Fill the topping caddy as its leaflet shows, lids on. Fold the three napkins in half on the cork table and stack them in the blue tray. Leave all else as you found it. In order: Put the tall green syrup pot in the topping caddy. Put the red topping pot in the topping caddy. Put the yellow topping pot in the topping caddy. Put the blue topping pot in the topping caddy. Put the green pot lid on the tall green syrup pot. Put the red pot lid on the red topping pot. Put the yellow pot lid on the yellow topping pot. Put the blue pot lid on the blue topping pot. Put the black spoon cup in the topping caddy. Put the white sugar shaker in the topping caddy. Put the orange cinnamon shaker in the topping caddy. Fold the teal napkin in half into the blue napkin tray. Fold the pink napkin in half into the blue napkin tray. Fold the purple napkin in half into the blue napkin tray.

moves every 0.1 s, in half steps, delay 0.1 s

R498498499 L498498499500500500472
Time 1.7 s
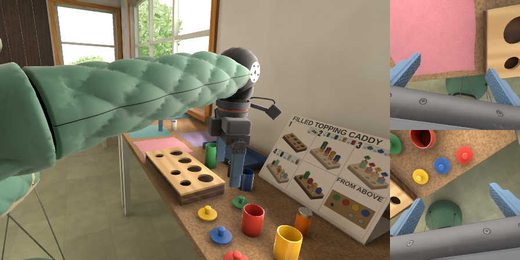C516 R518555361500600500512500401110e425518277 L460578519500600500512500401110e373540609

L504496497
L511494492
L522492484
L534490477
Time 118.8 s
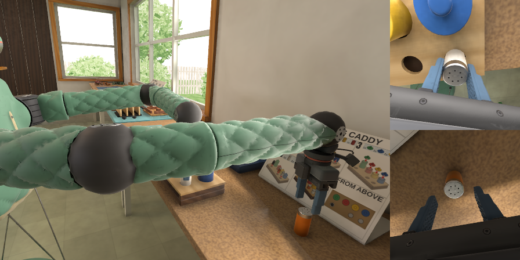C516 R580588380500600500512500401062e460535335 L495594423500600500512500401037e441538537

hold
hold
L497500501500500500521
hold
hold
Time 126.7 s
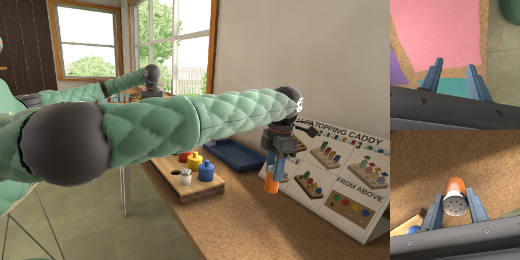C516 R555573396500600500512500401037e453523319 L446567540500600500401500488040e352545617

R418470550e492482494
R419472548
R418474550
R420480551
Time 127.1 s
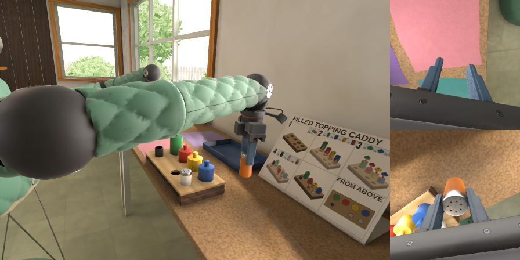C516 R537567407500600500512500401037e450518314 L446567540500600500401500488040e352545617

R421484549
R421488549e500488509
R421492549
R422492547
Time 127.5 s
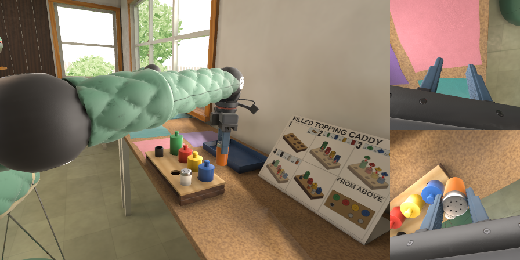C516 R520564419500600500512500401037e448514314 L446567540500600500401500488040e352545617

R422494547
R422496547
R422496547
R422496547500500500500e506488523
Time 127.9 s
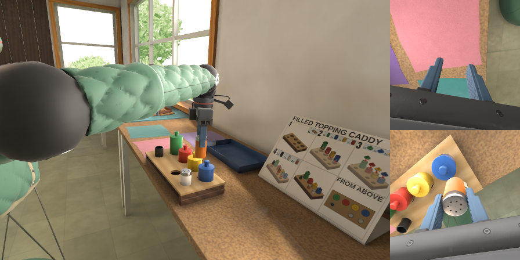C516 R503564429500600500512500401037e448512315 L446567540500600500401500488040e352545617

R423504548e509490527
R430516545e513504527
R450540531e514516521
R474560516
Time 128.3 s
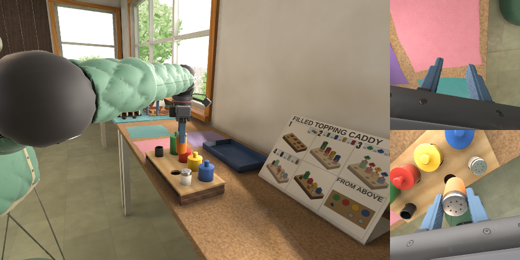C516 R487567440500600499512499401037e449511319 L446567540500600500401500488040e352545617

R488562505
R497550501
R498538499
R496530498
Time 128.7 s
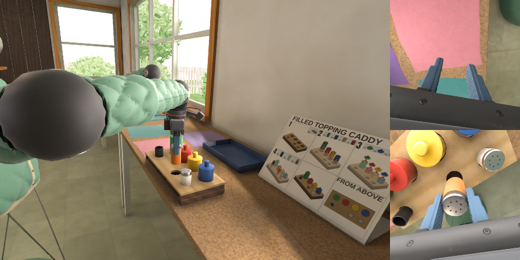C516 R485580441500600500512500401037e451517320 L447567540500600500401500488040e352545617

R499524497
R499518497
R499510497
hold
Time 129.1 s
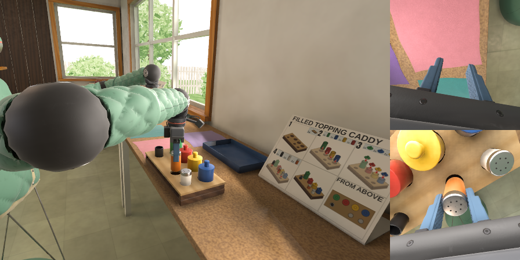C516 R485586441500600500512500401037e452519319 L446567540500600500401500488040e352545617

hold
hold
R496502498e504502509
R496506500
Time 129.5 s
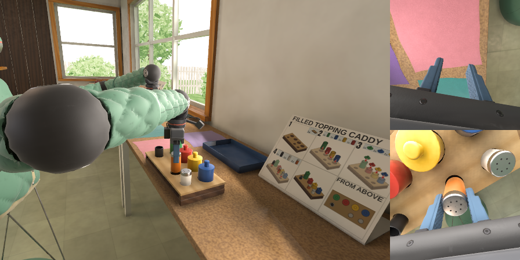C516 R485586441500600500512500401037e452519319 L446567540500600500401500488040e352545617

R497510501
R498512499
R499514497
R499514497
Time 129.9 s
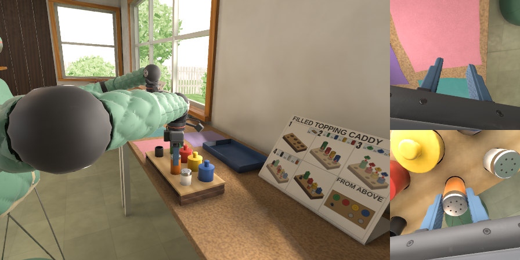C516 R485590441500600500512500401037e453520320 L446567540500600500401500488040e352545617

R498514499
R498514499
R498512499
R497510496
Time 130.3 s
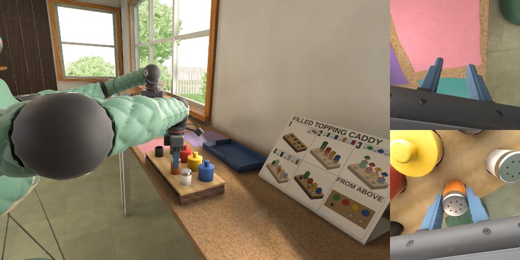C516 R485593442500600500512500401037e453522320 L446567540500600500401500488040e352545617

R497506496
hold
hold
R498498499500500500521
hold
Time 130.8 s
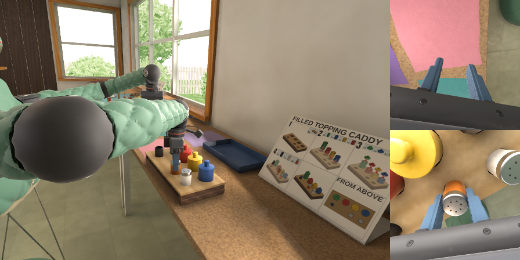C516 R485594441500600500512500401037e453523320 L446567540500600500401500488040e352545617

hold
hold
hold
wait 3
R499488497
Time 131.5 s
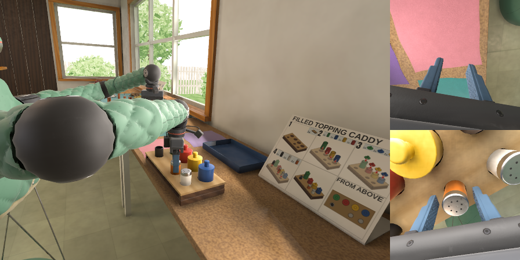C516 R485594441500600500512500401058e453523320 L446567540500600500401500488040e352545617

R499474497
R498460499
R498448499e496476507
R498438499
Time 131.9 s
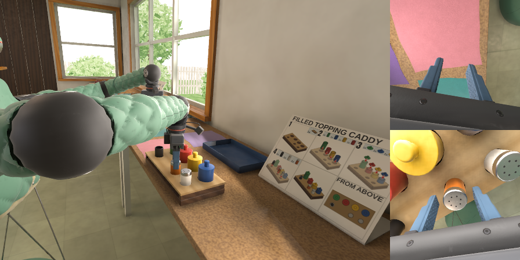C516 R485588441500600500512500401058e452519320 L446567540500600500401500488040e352545617

R496430498
R494434504
R491436509500502500482
R488452514500510500500
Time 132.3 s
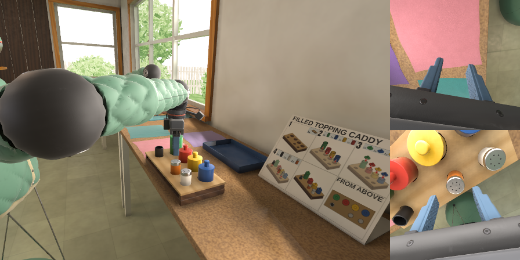C516 R484574442500600500512500401058e450513321 L446567540500600500401500488040e352545617

R486470518500518500500
R483480520500526500500e504484527
R482484522500530500500e503482529
R478490525501532498500e505486530
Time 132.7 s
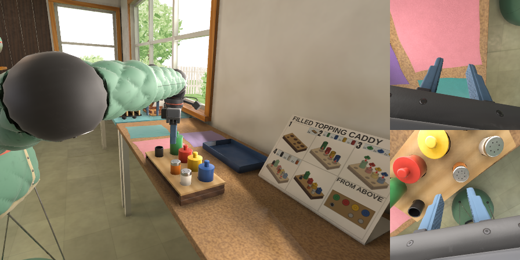C516 R481568447500600500496500400040e450508325 L446567540500600500401500488040e352545617

R476494528501534498500e508490533
R475496530500532500500e509490536
R475498532502532501500e508490538
R476496533502532501500
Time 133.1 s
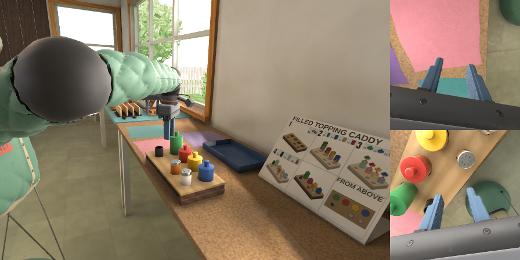C516 R476567454500600499471500404040e450503331 L446567540500600500401500488040e352545617

R475496532500532500500
R475496532500534500500
R474496534500534500500
R475498532501532498500
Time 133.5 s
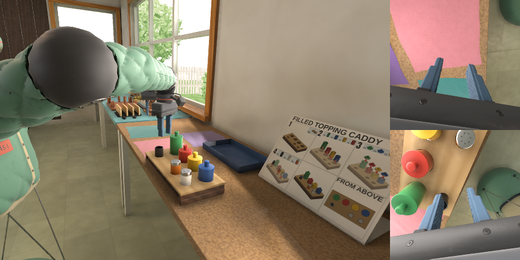C516 R471567461500600500447500415040e451500338 L446567540500600500401500488040e352545617

R475498532501532498500
R475496532502534501500e501484546
R476496533502534501500
R476496533500532500500
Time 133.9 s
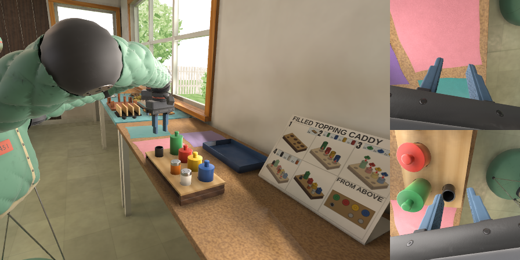C516 R466567469500600500427500432040e450495345 L446567540500600500401500488040e353545617

R475496532500532500500
R475498532500532500500
R475498532501532498500
R474496534501534498500
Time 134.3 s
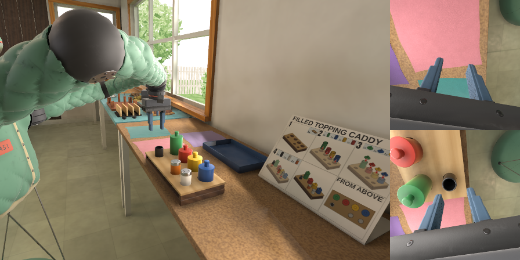C516 R460567477500600499412500452040e449491353 L446567540500600500401500488040e353545617

R475496532500534500500
R475496530502530501500e496488543
R479496527502526501500
R482496522500524500500
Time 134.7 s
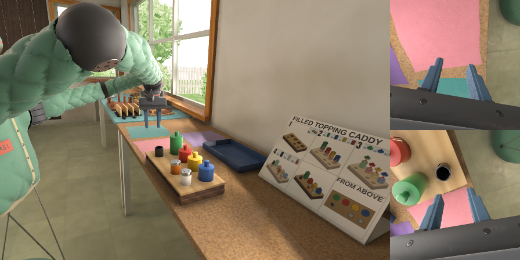C516 R455567485500600500403500477040e447486361 L446567540500600500401500488040e353545617

R486498515501518498500
R490498511501512498500
R492496507500508500500
hold
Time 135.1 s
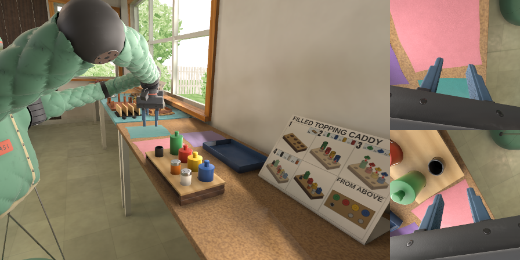C516 R453567488500600500401500487040e446484365 L446567540500600500401500488040e353545617

hold
R499498497
hold
hold
B503505506
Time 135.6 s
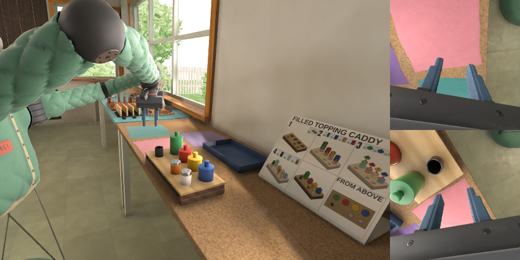C516 R452567488500600500401500488040e446484365 L446567540500600500401500488040e353545617

B509514516
B516524526
B521532535
B525539543
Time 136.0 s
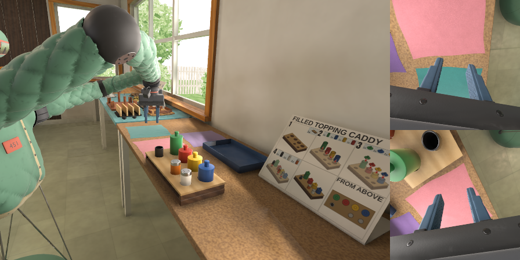C516 R452567510500600500402500480040e455485387 L442567561500600500402500480040e342545631

B527544548
B528546551
B528546551
B527545550
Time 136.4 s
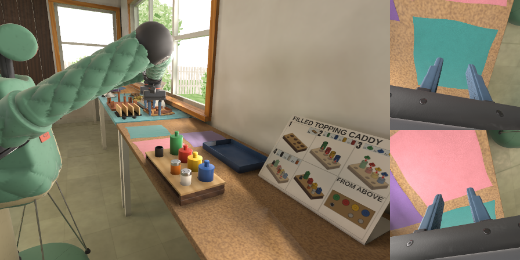C516 R446567553500600500406500465040e468484431 L429567602500600500406500466040e320545655

B524539543
B520533536
B515524527
B509514516
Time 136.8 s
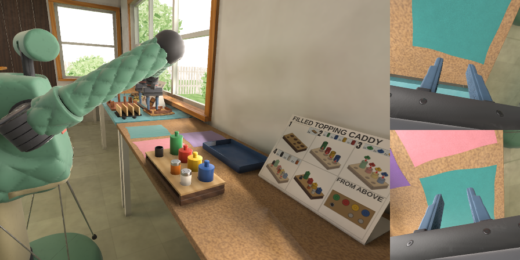C516 R438567585500600499411500455040e473484463 L414567632500600499411500455040e302545671

hold
hold
hold
hold
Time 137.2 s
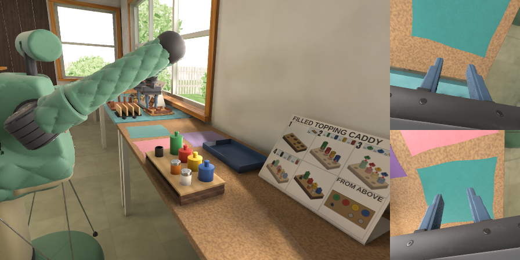C516 R437567585500600500411500454040e474484467 L414567632500600500411500455040e300545672

hold
hold
hold
hold
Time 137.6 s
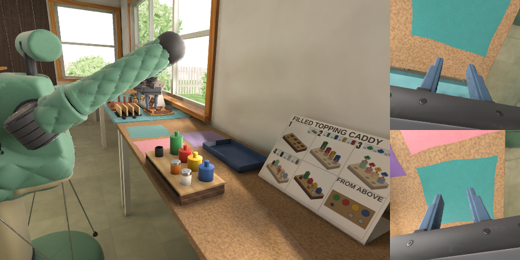C516 R437567586500600500411500454040e473484468 L414567633500600500411500455040e299545672

hold
hold
R499508499500500500504 L500508497500500500504
R499520499500502500500 L502518496500502500500
